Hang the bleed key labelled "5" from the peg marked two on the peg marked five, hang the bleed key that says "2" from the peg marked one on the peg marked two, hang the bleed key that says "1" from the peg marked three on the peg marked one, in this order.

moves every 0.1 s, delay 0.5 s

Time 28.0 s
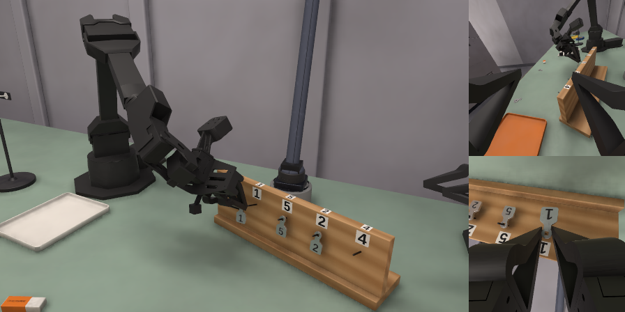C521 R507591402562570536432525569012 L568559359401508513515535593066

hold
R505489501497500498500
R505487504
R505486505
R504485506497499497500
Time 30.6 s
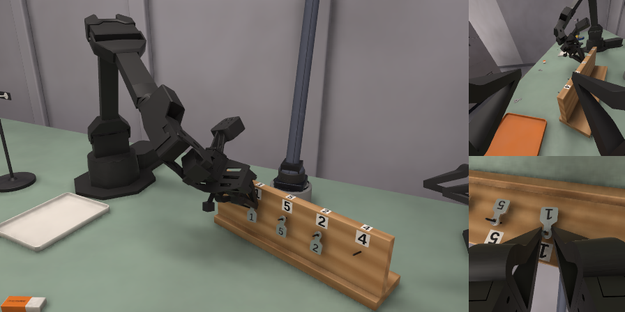C521 R511592406562570535432526568012 L568559359401508513515535593066

R503485499497500498511
R500485495
R498485491
R493485486
R489484482497500498508
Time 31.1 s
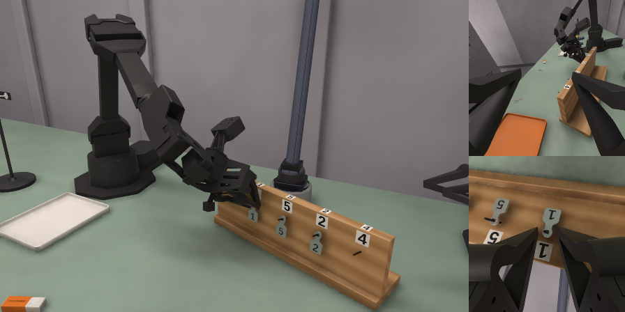C521 R511592406562570535432526569023 L568559359401508513515535593066

R484475480497501498500
R481464482496501498508
R478454487
R476445493496501498508
R476443501
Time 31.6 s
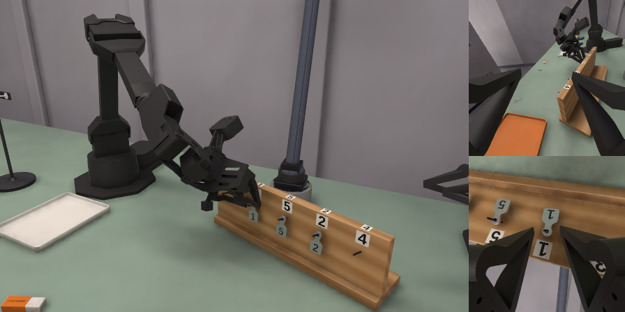C521 R509591405562570535432526568042 L568559359401508513515535593066

R478446507497501498509
R483453510
R487463510498500499500
R492475507
hold
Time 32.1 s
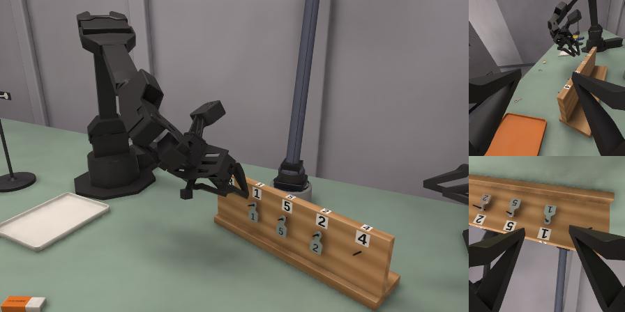C521 R501582401562570535432525569057 L568559359401508513515535593066

hold
hold
hold
hold
hold
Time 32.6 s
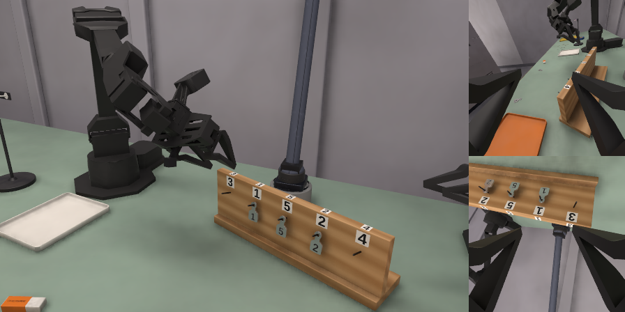C521 R496570405562571535432525569066 L568559359401508513515535593066

hold
hold
hold
hold
hold
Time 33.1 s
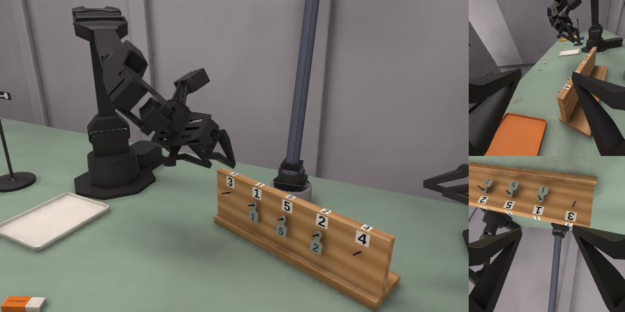C521 R496570405561571535432525568066 L568559359401508513515535593066

hold
hold
hold
hold
hold
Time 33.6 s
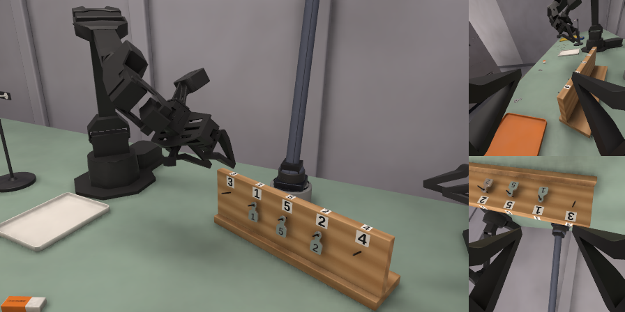C521 R496570405561571535432525568066 L568559359401508513515535593066

done
